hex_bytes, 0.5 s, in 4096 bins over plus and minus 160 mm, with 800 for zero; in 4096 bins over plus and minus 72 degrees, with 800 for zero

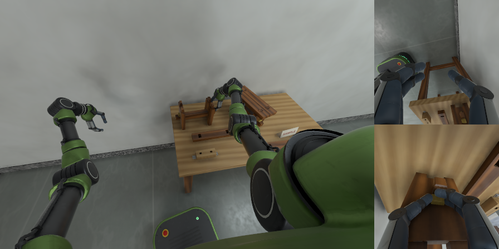R 196 698 725, -28 95 -17, 50 -1 -87, 12, tips 0 -16 145, 12 5 142, -12 21 146. L -524 638 508, 16 99 2, 14 -4 99, 44, tips 0 31 146, 12 -29 147, -12 -31 147. Base. Camera 1578, 0 78 63, 100 0 0

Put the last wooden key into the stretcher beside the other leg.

7FF7FF8127FA80B802FFF800800800800800800800800800800800800800800800A6F800800800800800800800800800800800800
